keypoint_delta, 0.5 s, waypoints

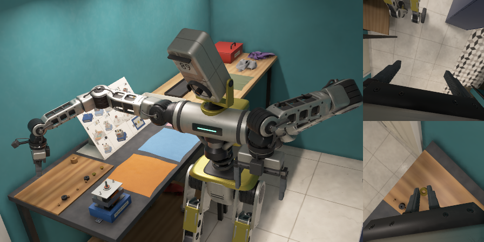R -665 861 1220, -20 98 -8, -45 -1 89, 19. L 171 635 763, 0 100 0, 89 0 -46, 110. Base. Camera 970, -3 47 88, 100 7 0

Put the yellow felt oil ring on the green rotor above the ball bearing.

R664446435523500495506501472 L500500500 B500500500
